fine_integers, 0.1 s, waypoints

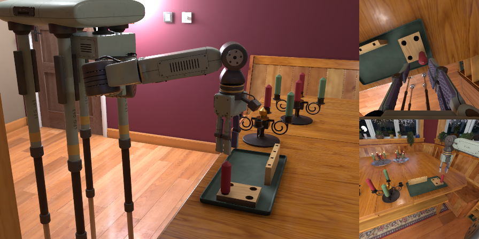R 741 -123 945, 0 0 -100, -13 -99 0, 44. Base. Camera 1164 -1002 1324, -53 79 -30, 83 56 0
74140,-12291,94467,-31346,2040,-37,4364,0,0,0

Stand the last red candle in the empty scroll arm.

74175,-13318,93097,-31387,2068,-50,4365,-87,19,0
